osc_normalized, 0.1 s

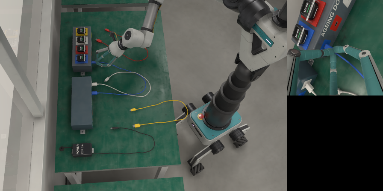R 578 -497 34, 54 -32 -77, -66 40 -63, 2, tips 0 -8 195, 6 -4 201, -6 -2 200. Base. Camera 941 398 1544, -28 -35 -89, -85 52 6

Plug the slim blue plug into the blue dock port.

[0.013, -0.006, 0.003, 0.000, 0.000, 0.000, 0.71, 0.000, 0.000, 0.000, 0.000, 0.000, 0.000, 0.000, 0.000, 0.000, 0.000, 0.000, 0.000]
